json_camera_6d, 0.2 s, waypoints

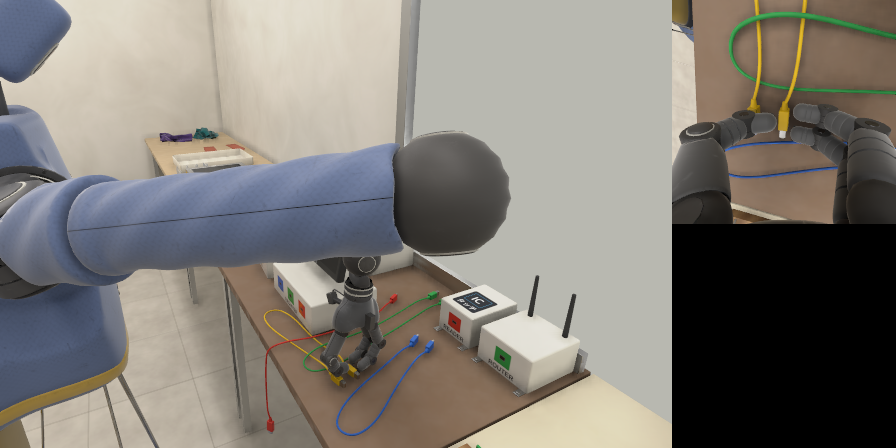R 32 316 952, -8 95 31, 76 -14 63, 18, tips 0 -21 159, 15 20 160, -15 19 160. Base. Camera 658, 0 -93 -37
{"arm": {"position": [0.032, 0.316, 0.952], "rotation": [-0.643, -0.283, 0.712, 0.762, -0.144, 0.631], "gripper": 0.018, "thumb": [0.000, -0.021, 0.159], "index": [0.015, 0.020, 0.160], "middle": [-0.015, 0.019, 0.160]}, "base": [0.000, 0.000, 0.000]}

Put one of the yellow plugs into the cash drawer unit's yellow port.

{"arm": {"position": [0.032, 0.316, 0.952], "rotation": [-0.643, -0.283, 0.711, 0.762, -0.145, 0.631], "gripper": 0.008, "thumb": [0.000, -0.016, 0.159], "index": [0.015, 0.016, 0.160], "middle": [-0.015, 0.015, 0.160]}, "base": [0.000, 0.000, 0.000]}
